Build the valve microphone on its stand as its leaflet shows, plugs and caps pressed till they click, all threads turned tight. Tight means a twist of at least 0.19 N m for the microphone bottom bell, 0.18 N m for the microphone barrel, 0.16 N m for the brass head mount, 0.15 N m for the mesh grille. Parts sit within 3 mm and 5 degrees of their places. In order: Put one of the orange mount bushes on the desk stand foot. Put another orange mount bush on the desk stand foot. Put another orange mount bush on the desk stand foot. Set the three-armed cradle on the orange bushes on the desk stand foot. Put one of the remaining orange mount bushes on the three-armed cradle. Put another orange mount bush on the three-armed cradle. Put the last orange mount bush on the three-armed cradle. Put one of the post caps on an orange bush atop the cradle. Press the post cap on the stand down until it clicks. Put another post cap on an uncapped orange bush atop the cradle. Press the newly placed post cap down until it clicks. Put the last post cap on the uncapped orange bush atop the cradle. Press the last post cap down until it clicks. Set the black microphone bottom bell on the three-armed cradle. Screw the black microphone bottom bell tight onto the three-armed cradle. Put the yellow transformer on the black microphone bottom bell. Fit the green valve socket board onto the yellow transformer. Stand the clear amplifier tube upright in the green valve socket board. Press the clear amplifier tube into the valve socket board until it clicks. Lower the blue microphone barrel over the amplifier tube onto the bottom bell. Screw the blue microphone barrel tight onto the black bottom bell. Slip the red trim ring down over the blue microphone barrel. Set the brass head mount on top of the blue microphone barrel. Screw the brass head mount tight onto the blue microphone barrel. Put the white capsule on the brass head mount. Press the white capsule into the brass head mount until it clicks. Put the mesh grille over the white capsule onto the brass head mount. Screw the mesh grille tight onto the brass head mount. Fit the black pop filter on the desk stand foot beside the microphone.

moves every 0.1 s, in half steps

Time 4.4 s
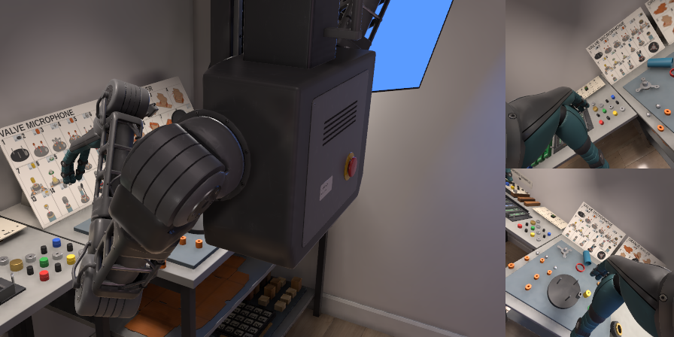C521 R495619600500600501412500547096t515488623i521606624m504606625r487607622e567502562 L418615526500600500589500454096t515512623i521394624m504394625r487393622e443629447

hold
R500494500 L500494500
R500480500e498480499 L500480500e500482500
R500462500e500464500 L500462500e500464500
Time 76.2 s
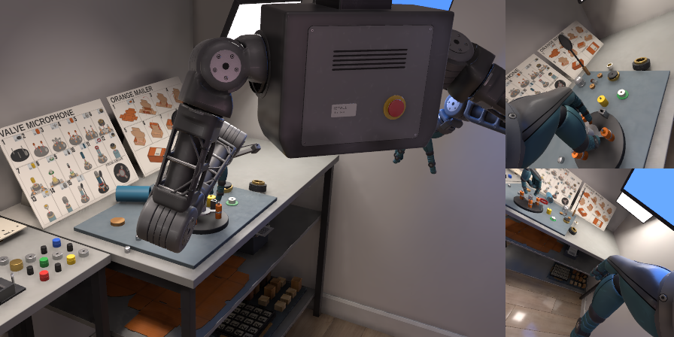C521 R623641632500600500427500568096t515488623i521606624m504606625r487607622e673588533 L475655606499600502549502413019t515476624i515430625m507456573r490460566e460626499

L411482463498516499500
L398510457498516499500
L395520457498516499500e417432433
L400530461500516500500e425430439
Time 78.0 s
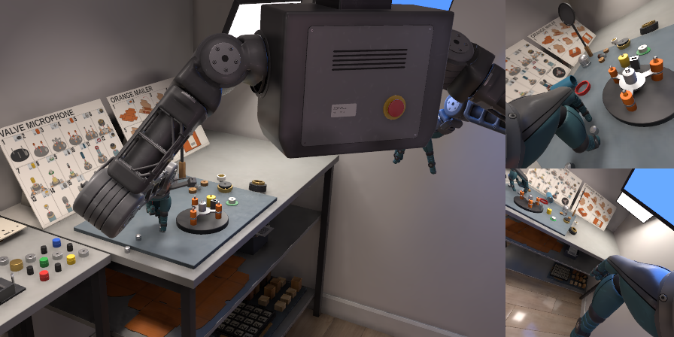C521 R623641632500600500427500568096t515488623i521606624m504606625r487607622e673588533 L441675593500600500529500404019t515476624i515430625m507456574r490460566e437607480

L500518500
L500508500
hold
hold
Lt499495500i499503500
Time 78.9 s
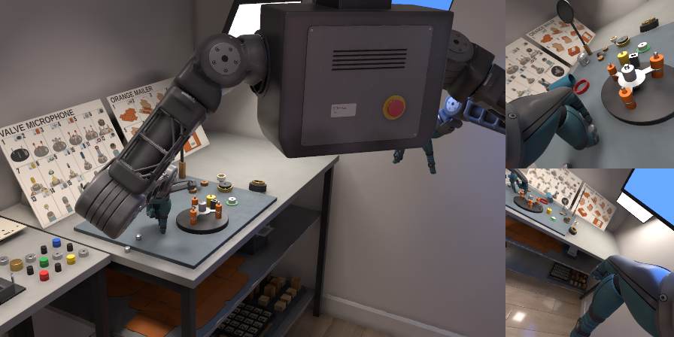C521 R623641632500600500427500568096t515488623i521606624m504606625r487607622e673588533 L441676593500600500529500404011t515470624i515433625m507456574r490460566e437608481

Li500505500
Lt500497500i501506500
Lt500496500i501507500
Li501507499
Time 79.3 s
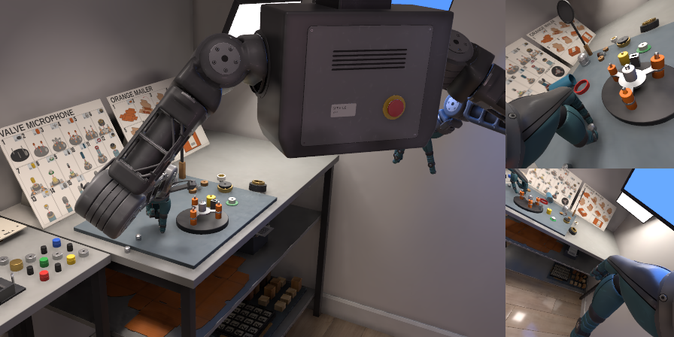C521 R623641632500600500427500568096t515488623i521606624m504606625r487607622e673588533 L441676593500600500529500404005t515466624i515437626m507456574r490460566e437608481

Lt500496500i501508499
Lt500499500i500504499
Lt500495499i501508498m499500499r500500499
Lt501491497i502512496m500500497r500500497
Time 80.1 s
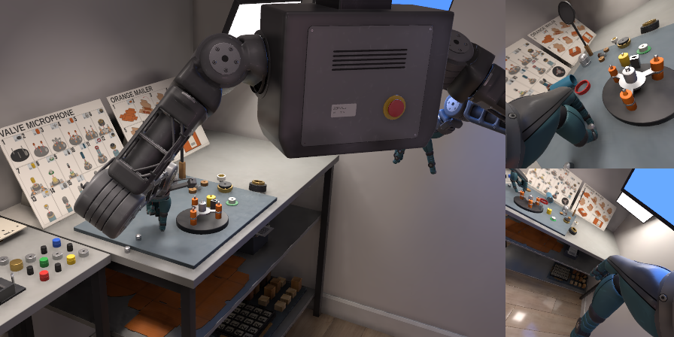C521 R623641632500600500427500568096t515488623i521606624m504606625r487607622e673588533 L441673593500600500530500405002t515465624i516441626m507456570r490460561e437607481

L509420511500480500500m500500497r500500497
L521410525500468500500
L541426549500462500500m500500497r500499497
L558452571499460502500
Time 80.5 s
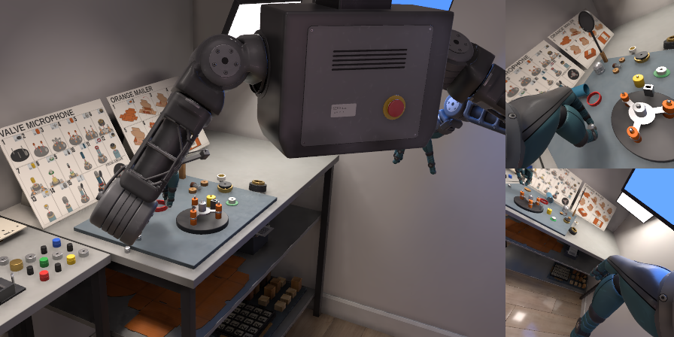C521 R623642632500600500427500568096t515488623i521606624m504606625r487607622e673588533 L446658599500600500551500414002t515465624i516441626m507456566r490459558e442614485

L569476586499460502500m500500497r500499498
L571492586499462502500e575560618
L560506570500470500500m500499497r500499499e563540597
L544512551500478500500e549524569
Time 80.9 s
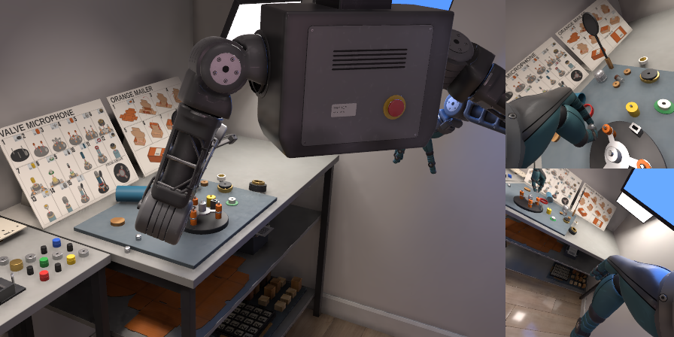C521 R623641632500600501427500568096t515488623i521606624m504606625r487607622e673588533 L460656615500600500570500429003t515465624i516441626m507455563r490458556e457626507

L523512529500486500500
L509506511
hold
hold
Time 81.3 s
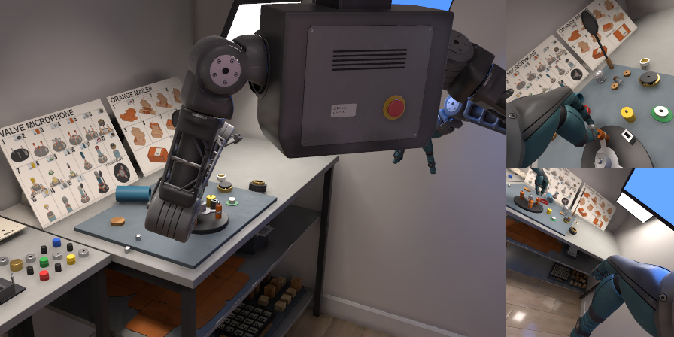C521 R623641632500600500427500568096t515488623i521606624m504606625r487607622e673588533 L462658617500600500573500432003t515465624i516441626m507455562r490458556e461628512

hold
hold
L500508500497500500500
L501516498496500502500
L501516498496500502500
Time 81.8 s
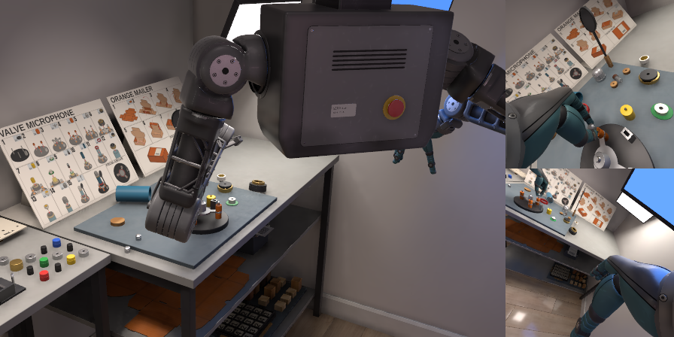C521 R623641632500600500427500568096t515488623i521606624m504606625r487607622e673588533 L462660617499600498573499432003t515465624i516441626m507455562r490458556e461628513

L501514498
L500514500
L500514500
hold
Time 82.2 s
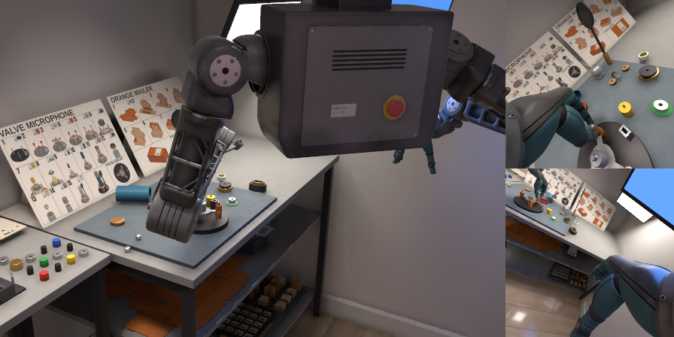C521 R623641632500600500427500568096t515488623i521606624m504606625r487607622e673588533 L462662617499600498573499432003t515465624i516441626m507455562r490458556e462628512

hold
hold
L500502500t501494498i501506498
Lt500501500i500501500
Lt500502500i500498500
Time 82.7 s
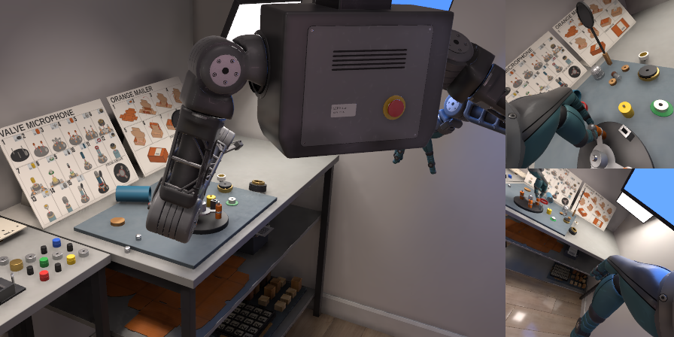C521 R623641632500600500427500568096t515488623i521606624m504606625r487607622e673588533 L462662617499600498573499432004t515466624i516440626m507455562r490458556e462628512

Lt500504500i500496500
hold
Lt500501500i499497500m500500501r500500501
Lt500501500m500501505r500501505
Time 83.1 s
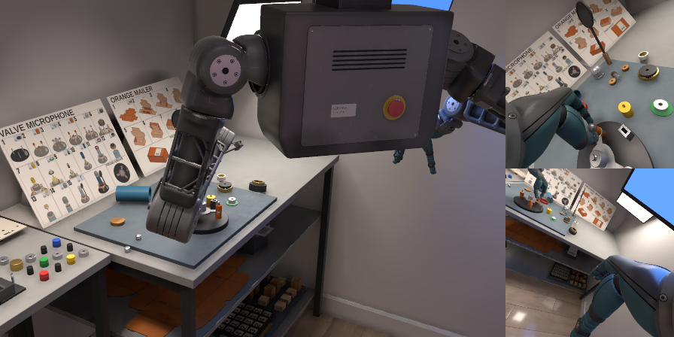C521 R623641632500600500427500568096t515488623i521606624m504606625r487607622e673588533 L462662617499600497573499432009t515469624i515436626m507455563r490458556e462628512

Lm500503506r500502506
L498492499501500498500m500503506r500502506
L497478500504500498500m500502504r500501505
L496476499504500498500i500501499m500500502
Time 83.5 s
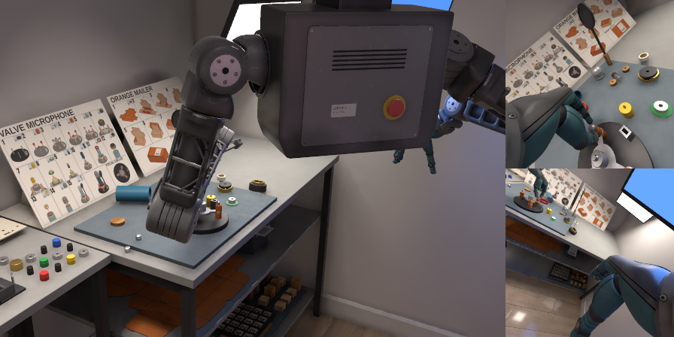C521 R623641632500600500427500568096t515488623i521606624m504606625r487607622e673588533 L461661617500600499573499432009t515470624i515435626m507458570r490460564e461628512

L498486499m500500502r500500502
L500496500i500501500m500500502
hold
Lm499499502
hold
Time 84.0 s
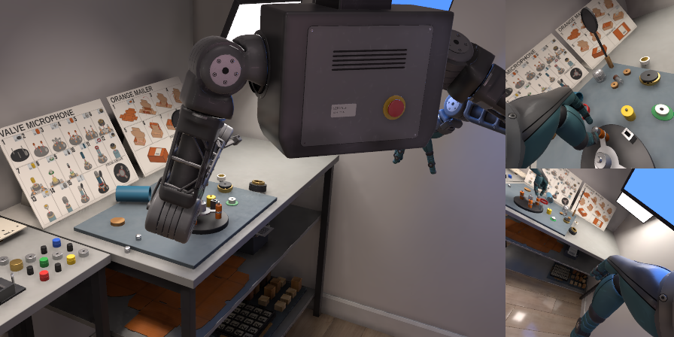C521 R623641632500600500427500568096t515488623i521606624m504606625r487607622e673588533 L461659617500600499573499432008t515470624i515436626m507458572r490460566e461628512

Lt500496500i501506500m500498502
hold
L500502500i501506500m500499501
L500504500t500497501i500504500
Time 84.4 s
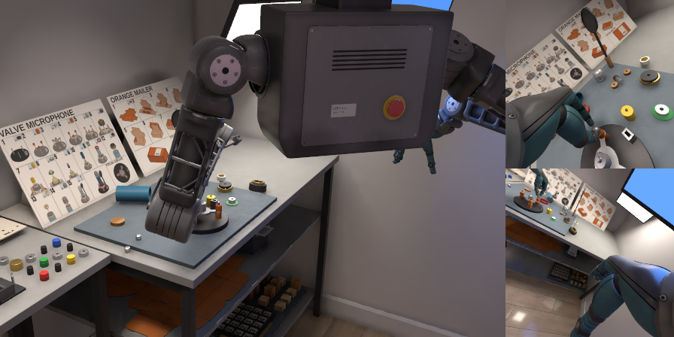C521 R623641632500600500427500568096t515488623i521606624m504606625r487607622e673588533 L461659617500600499573499432003t515466624i516442626m507456574r490460566e461628512

Lt500497501
L500504500t500498500
L501506498t500497500
L502524494t500497499
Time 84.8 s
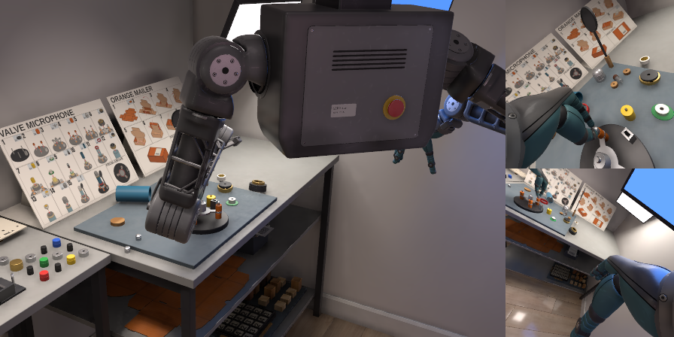C521 R623641632500600500427500568096t515488623i521606624m504606625r487607622e673588533 L461659617500600500573500432000t515464625i516444626m506456574r490460566e461628512

L504542488
L504542488498500499500t500497499i500501499
L503534490t501495499
Lt501495499i501507498
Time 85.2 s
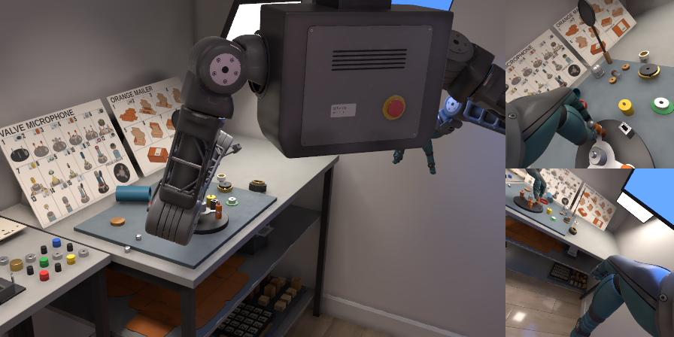C521 R623642632500600500427500568096t515488623i521606624m504606625r487607622e673588533 L461664616501600500573500432002t514464625i515438627m506456574r490460566e462628509

Li501508498
L504502498t501496499i501506498
L502484504t500499500i500502500
L501466508t500501500i500499500
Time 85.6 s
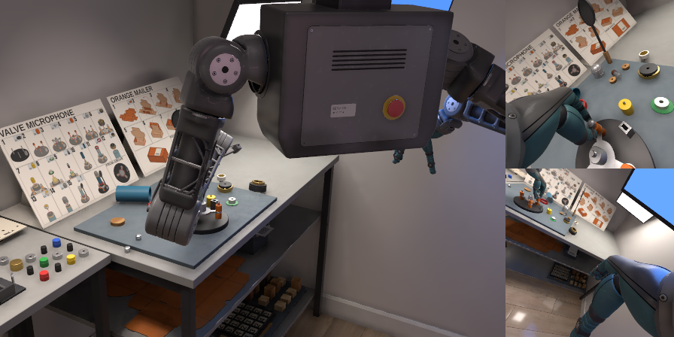C521 R623642632500600500427500568096t515488623i521606624m504606625r487607622e673588533 L461664616501600500573499432002t514464625i515438627m506456574r490460566e462628510

L501470508t500504500i500497500
L498492503t500506500i499494500
L498512499t500506500i499495499
L498518499i500498499
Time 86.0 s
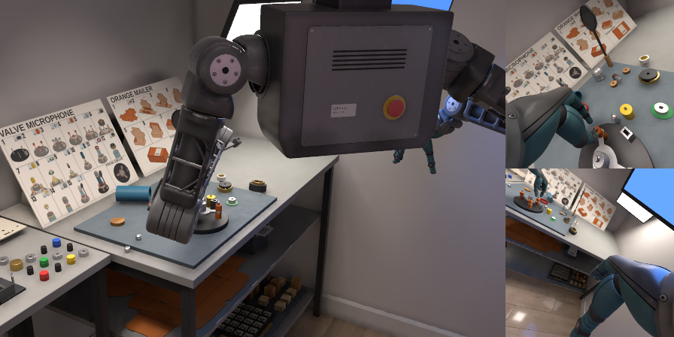C521 R623641632500600500427500568096t515488623i521606624m504606625r487607622e673588533 L461661617501600500573499432010t514470625i515434626m506456574r490460566e462628511

L500512500t501502500i500501499
R500500500
Li500501500
hold
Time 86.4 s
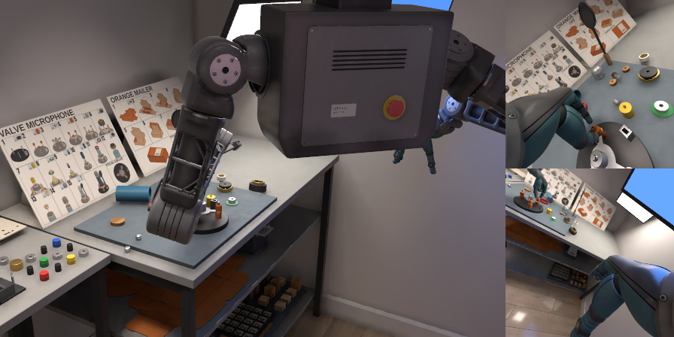C521 R623641632500600500427500568096t515488623i521606624m504606625r487607622e673588533 L461662617501600500573499432011t515471625i515435625m506456574r490460566e462628511

Lt500497500i500502500
Lt500494500i501506500
L500502500t500494500
Lt500494500i501506500
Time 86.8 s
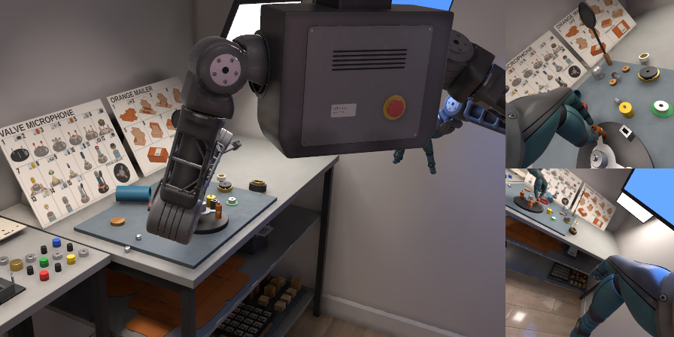C521 R623641632500600500427500568096t515488623i521606624m504606625r487607622e673588533 L461662617501600500573499432004t515467625i516440626m506456574r490460566e462628511

Lt500494500i500506500
Lt500494500i500506500
Lt500494500i501506500
L500498500t500495498i501505498
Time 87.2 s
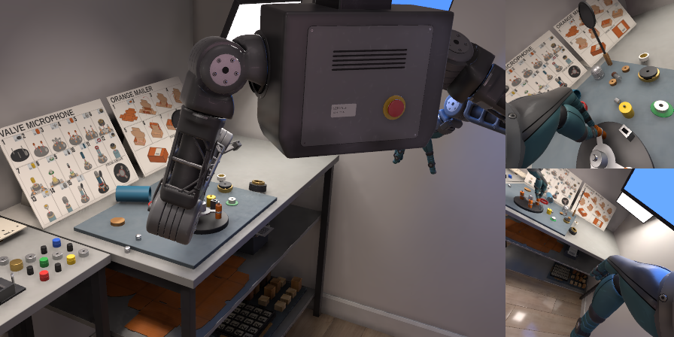C521 R623641632500600500427500568096t515488623i521606624m504606625r487607622e673588533 L461663617501600500573499432000t515462626i516444627m506456574r490460566e462628511

L500496500t501490496i502510496m500500498r500500498
L500496500t502484493i503515493m500500497r500500497
Lt502484493i503516493m500500497r500500497
Lt501484494i502517493m500500497r500500497
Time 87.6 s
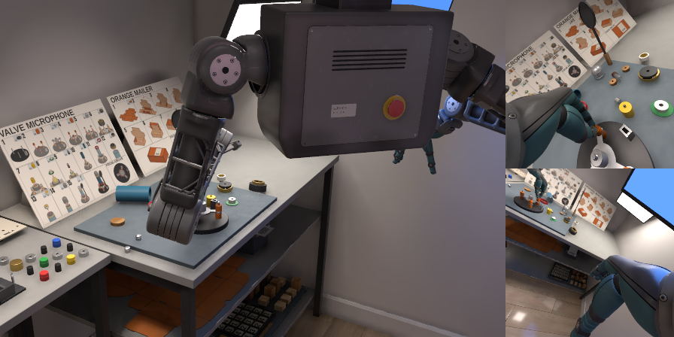C521 R623642632500600500427500568096t515488623i521606624m504606625r487607622e673588533 L461662617501600499573499432000t515460624i518445626m506456571r490460563e462628511

L500496503m500500497r500500497
Lt502485495i502516494m500500497
Lt502493498i502508498m500500499r500500499
Lt501500500i501500500m500500502r500500502
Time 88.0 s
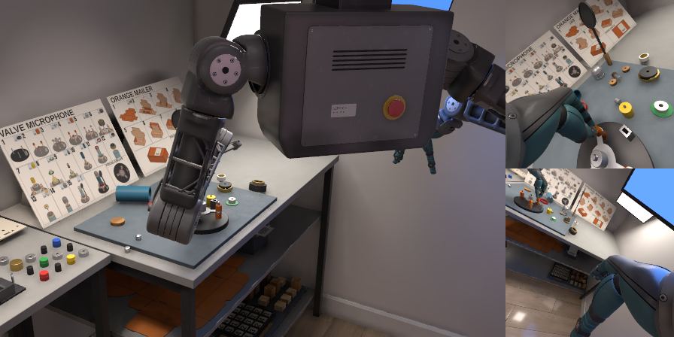C521 R623641632500600500427500568096t515488623i521606624m504606625r487607622e673588533 L461662617501600499573499432000t515461624i517445626m506456568r490460560e462628511

Lt500502500i500498500
Lt500504499i500496499
Lt500511499i499488499m500500502r500500502
Lt500511500m500500502r500500503
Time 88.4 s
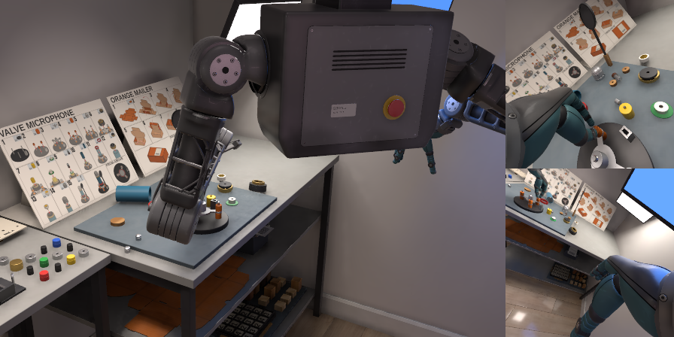C521 R623641632500600500427500568096t515488623i521606624m504606625r487607622e673588533 L461662617501600500573499432003t515466624i517440625m506456571r490460562e462628511

Li498493500m500500502
Lm500500502r500500502
L500490500499504502500e489496502
L500474500498508503500r500500501e481494506
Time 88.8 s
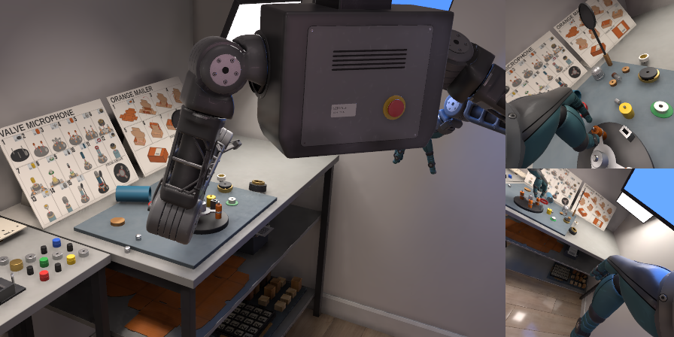C521 R623641632500600500427500568096t515488623i521606624m504606625r487607622e673588533 L461661617500600499572499431015t515474624i515432625m506456573r490460565e461628511

L501464506495518507500m500500501
L504466508491528509500
L507478515490536510500
L508492523492538511500
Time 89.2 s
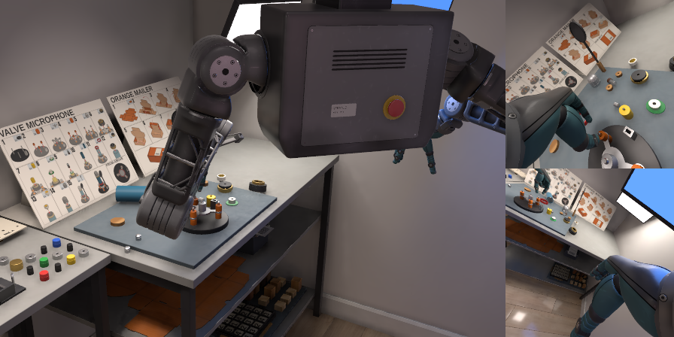C521 R623641632500600500427500568096t515488623i521606624m504606625r487607622e673588533 L462655619494600495559499419015t515474624i515432625m506456574r490460566e456626514

L510506527493538513500
L510514527493536513500
L510518524492536514500
L510520524495538514500
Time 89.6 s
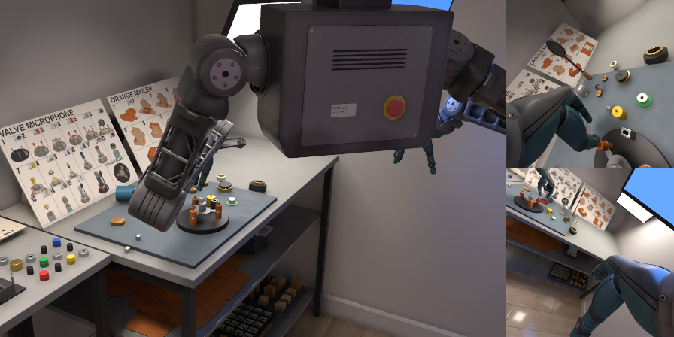C521 R623641632500600500427500568096t515488623i521606624m504606625r487607622e673588533 L463657624483598493536499407015t515474624i515432625m506456574r490460566e451624519

L510520524497538515500
L510522524497538515500
L511522523498536513500
L509520521500536514500
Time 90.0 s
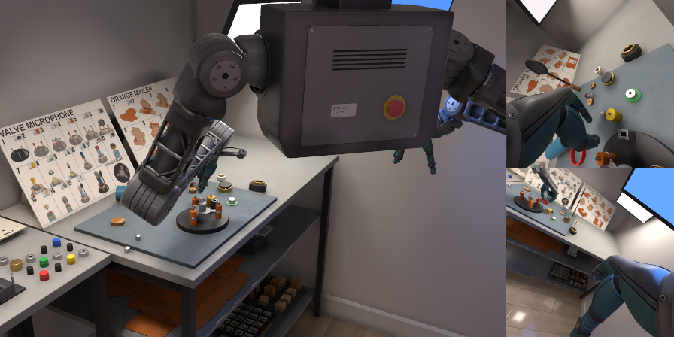C521 R623641632500600500427500568096t515488623i521606624m504606625r487607622e673588533 L465661629471596497510499401015t515474624i515432625m506456574r490460566e447622522

L509520521501538516500
L509520521501538516500
L509522521502538514500
L509522521502536514500
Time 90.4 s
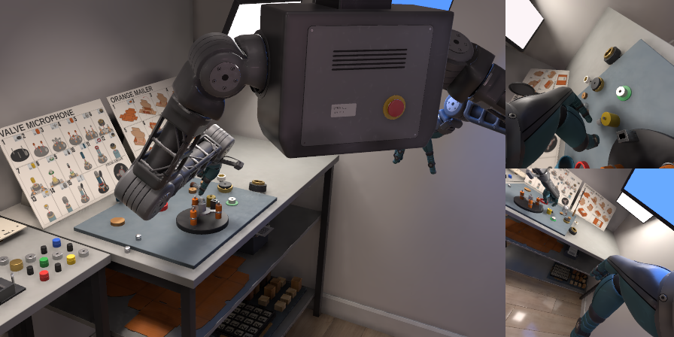C521 R623641632500600500427500568096t515488623i521606624m504606625r487607622e673588533 L467665634461592506484500401015t515474624i515432625m506456574r490460566e444620524

L508520520505536513500
L508520520505534513500
L506516516505528511500
L505512511503520507500
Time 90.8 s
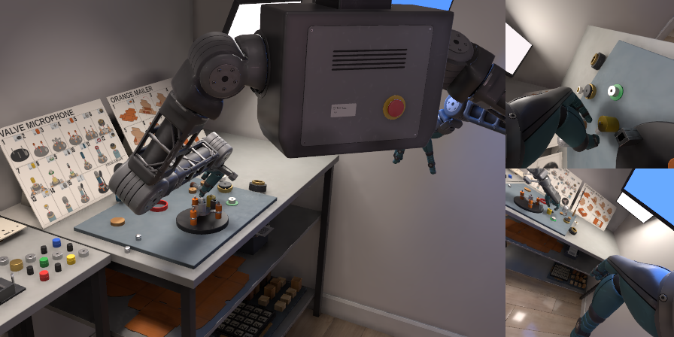C521 R623642632500600500427500568096t515488623i521606624m504606625r487607622e673588533 L468669639455587519461500408015t515474624i515432625m506456574r490460566e441618526

L502506504503512502500
hold
L500500500
L502500501
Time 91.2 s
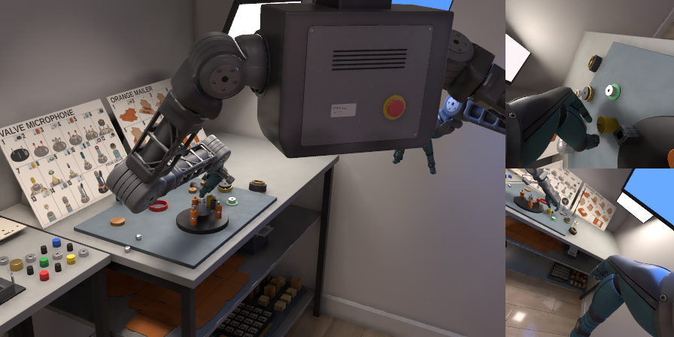C521 R623642632500600500427500568096t515488623i521606624m504606625r487607622e673588533 L468670639455586522456501410015t515474624i515432625m506456574r490460566e440617526

hold
hold
L499502502t500501500i500499500
L495514504499500502500t500502500i500498500
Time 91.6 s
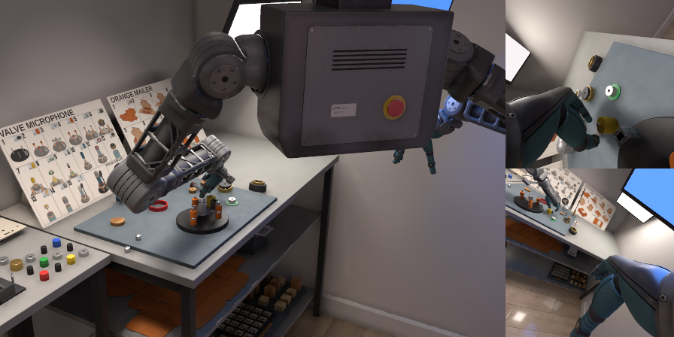C521 R623641632500600500427500568096t515488623i521606624m504606625r487607622e673588533 L468670640455586522457501410016t515474624i515432625m506456574r490460566e440617526

L490526507
L487532508
L485528507
L490518503
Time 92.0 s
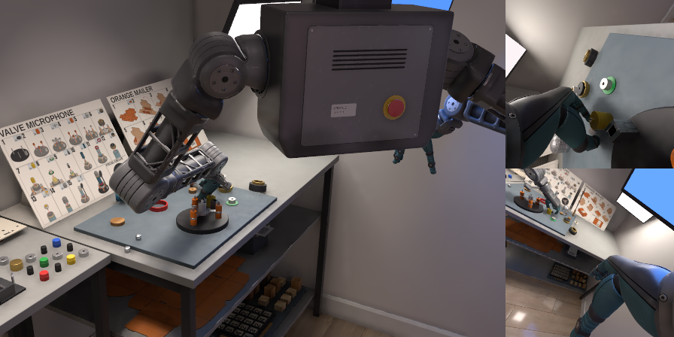C521 R623641632500600500427500568096t515488623i521606624m504606625r487607622e673588533 L465676641454586522457500410018t515476624i515431625m506456574r490460566e441618527

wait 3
Li500499500
hold
L501502498
hold
hold
Lt500495500i500504500
hold
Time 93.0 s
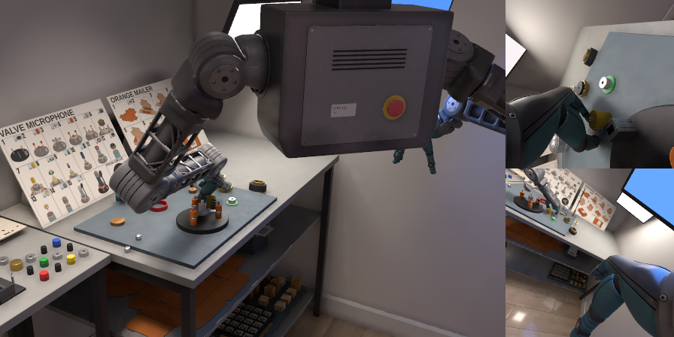C521 R623641632500600500427500568096t515488623i521606624m504606625r487607622e673588533 L465676641454586522457500410016t514474624i515431625m506456574r490460566e441618527

hold
Lt501496500i501505500
Lt501496500i501505500
Li501506500
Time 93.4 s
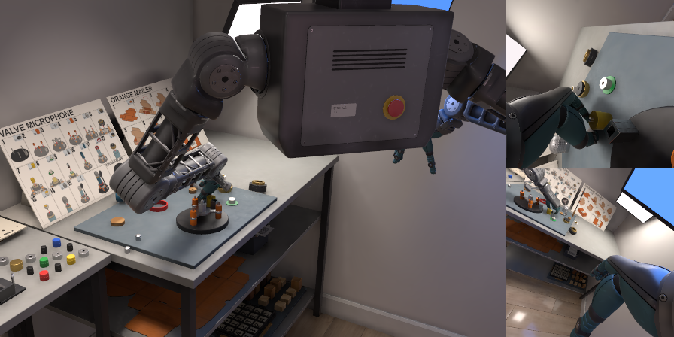C521 R623641632500600500427500568096t515488623i521606624m504606625r487607622e673588533 L466676641455586522456500410009t515469624i515433626m506456574r490460566e441618527

Lt500496500i501507500
Lt500496500i501508499
Lt500496500i501509499
Lt500496500i501509499
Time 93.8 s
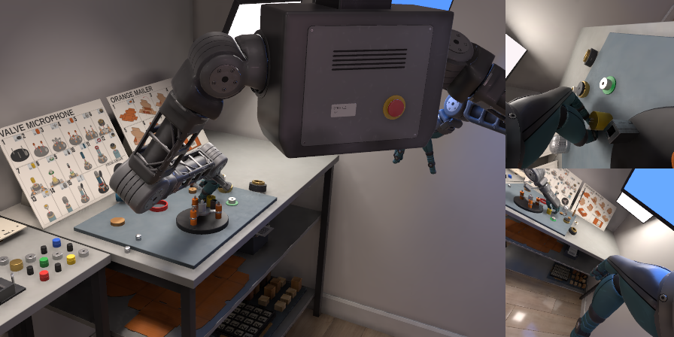C521 R623641632500600500427500568096t515488623i521606624m504606625r487607622e673588533 L466676641455586522456500410003t515465625i515438626m506456574r490460566e441618527

Lt500499500i501505499
Lt500495498i501508497m500500499r500500499
Lt501490496i502512495m500500497r500500497
Lt501488496i502512496
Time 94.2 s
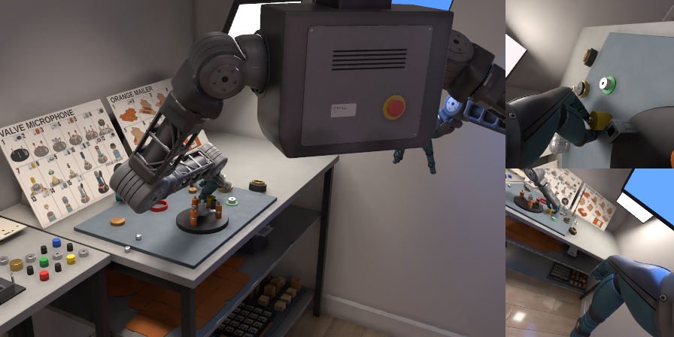C521 R623641632500600500427500568096t515488623i521606624m504606625r487607622e673588533 L466676641455586522456500410002t515465624i515440625m506456572r490460564e441618527

Li502512496m500500497r500500497
Lm500500497r500500497
Lm500500497
Lm500500497r500500497
hold
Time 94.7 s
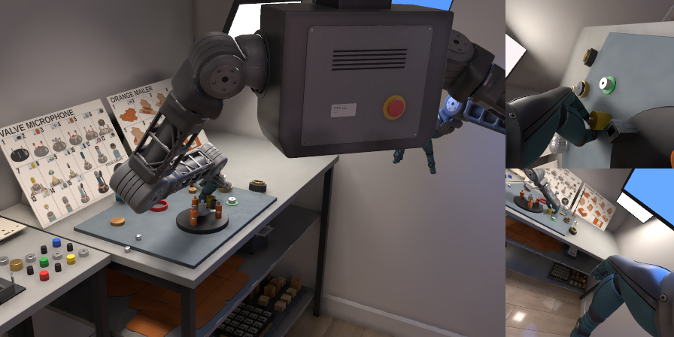C521 R623641632500600500427500568096t515488623i521606624m504606625r487607622e673588533 L466676641455586522456500410002t515464624i515440625m507456568r490460560e441618527

L498494499m500500497r500499497
L498478499
L498464499t502491497i502510497m500500497r500499498
L499460502t501494498i501507498m500500497r500499499e482486504
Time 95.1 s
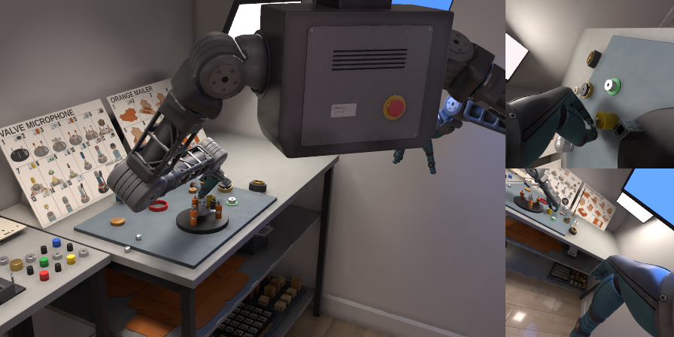C521 R623641632500600500427500568096t515488623i521606624m504606625r487607622e673588533 L465671641454586522456500410002t515464624i516440626m507456565r490459557e440617527

L499472502t501495499i501505499m500500499r500499500e485488504
Lm500500501r500499501e493494503
L501498498m500500502r500500502
Lm500500502
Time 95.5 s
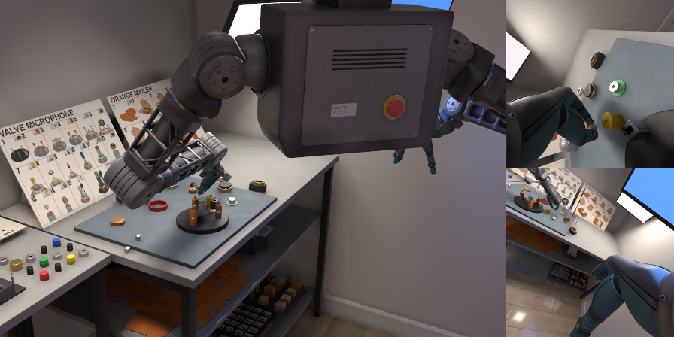C521 R623641632500600500427500568096t515488623i521606624m504606625r487607622e673588533 L466669641454586522456500410003t515465624i516439626m507456565r490458558e438615528

L500498500
L499496502500500497500
L499492502496500492500
L496486502492500484500
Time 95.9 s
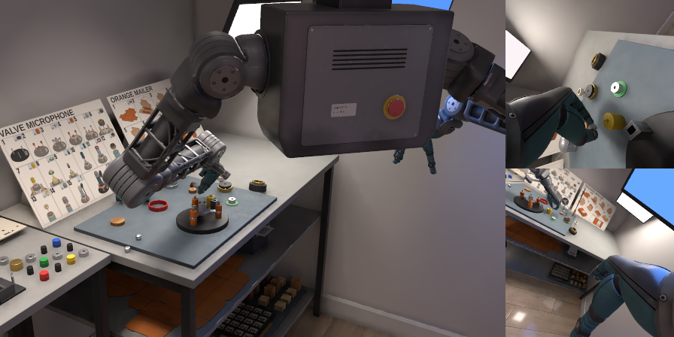C521 R623641632500600500427500568096t515488623i521606624m504606625r487607622e673588533 L466668641458588520456500410003t515465624i516439626m507456566r490458559e437615528

L493478503487500473500
L493472503483502468500
L493468503483502466500i500507498r500500501
L494470498483500466500i500506498
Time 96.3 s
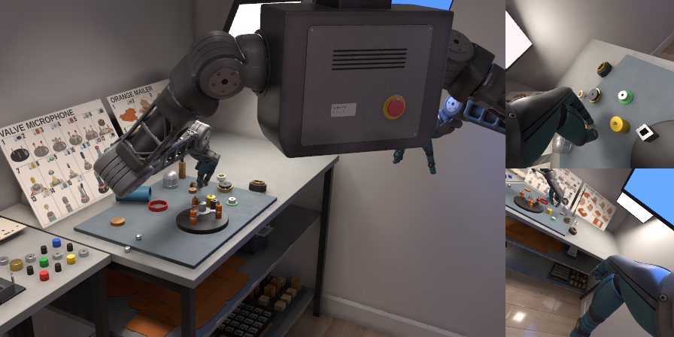C521 R623641632500600500427500568096t515488623i521606624m504606625r487607622e673588533 L465662641478597510455500411003t515465624i515439626m507456566r490458559e432610530

L493472495483500466500t501495498
L491476491483500466500
L491478489483500466500
L492480484483500466500
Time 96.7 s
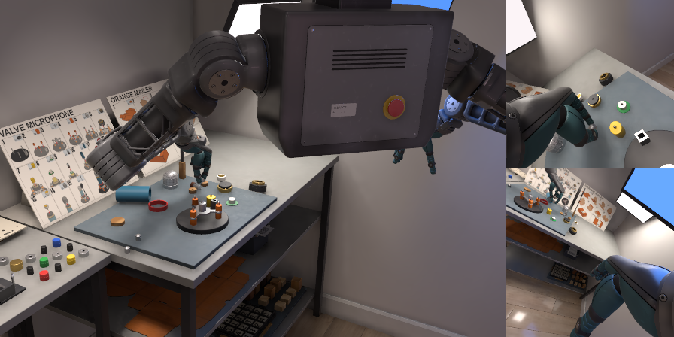C521 R623641632500600500427500568096t515488623i521606624m504606625r487607622e673588533 L464658638502600499455500411003t516465624i515439626m507456566r490458559e428606531

L492486480483500466500
L492490477483500466500
L489496475481500464500
L489498475481500464500
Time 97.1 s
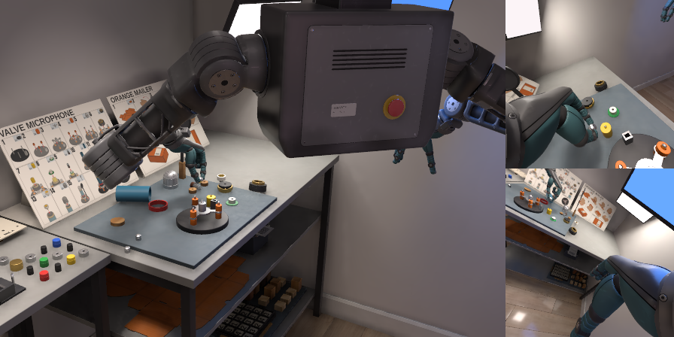C521 R623641632500600500427500568096t515488623i521606624m504606625r487607622e673588533 L463656633526596486455500411003t516465624i515440626m507456566r490458559e427605530

L490500476483500466500
L490502476483500466500
L490504476483502466500
L490504476483502466500
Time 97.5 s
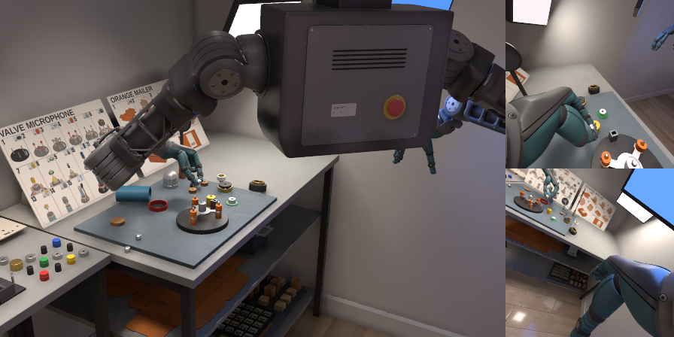C521 R623641632500600500427500568096t515488623i521606624m504606625r487607622e673588533 L462656628548584475454500411003t516465624i515440626m507456566r490458559e428606530

L491504474483500466500
L491506474483500466500
L491508474482500467500
L492510477482500467500
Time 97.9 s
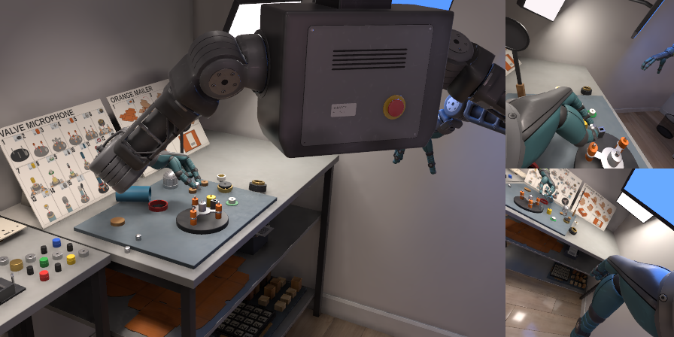C521 R623641632500600500427500568096t515488623i521606624m504606625r487607622e673588533 L461656622566566466454500411003t516465624i515440626m507456566r490458559e430608531

L494512478483502468500
L494512481487502473500
L497508488490500483500
L496504492494500491500
